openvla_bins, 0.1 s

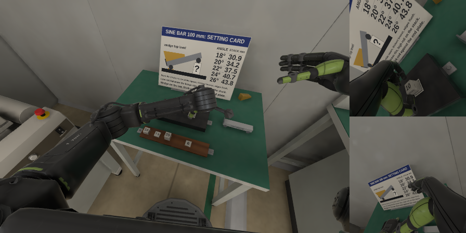R 286 -124 359, -80 -10 59, 50 -65 57, 96, tips 15 -12 123, 21 106 124, 4 106 125, -13 107 122, -28 104 102. L 77 -26 634, -29 50 82, -30 76 -57, 22, tips 16 -21 107, 17 -73 107, 6 -44 72, -10 -41 63, -22 -40 57. Base. Camera 1332, 0 -63 -78

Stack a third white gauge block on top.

128 128 128 128 128 128 255 128 128 128 128 128 128 128 128 128 128 128 128 128 128 128 121 128 121 126 132 125 58 128 128 128 127 129 128 128 128 128 128 128 129 128 128 128 128 128 128
